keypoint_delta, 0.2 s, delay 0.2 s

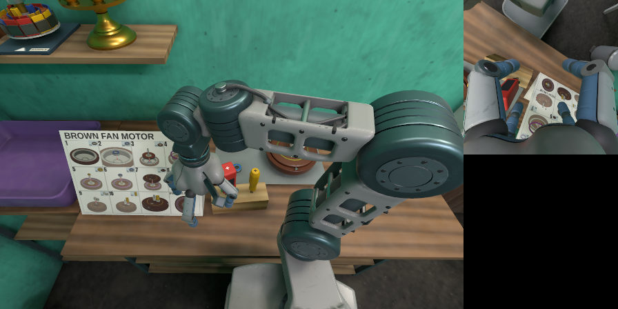R -72 492 266, -1 100 0, -97 -1 25, 113, tips 0 -65 158, 66 0 158, 0 67 158, -69 0 158. Base. Head 9 51. Camera 1555, 0 78 63, 100 0 0

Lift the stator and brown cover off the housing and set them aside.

R563468561466499499536501502t500519500i481500500m500483500r516500500 B500500500 E499500
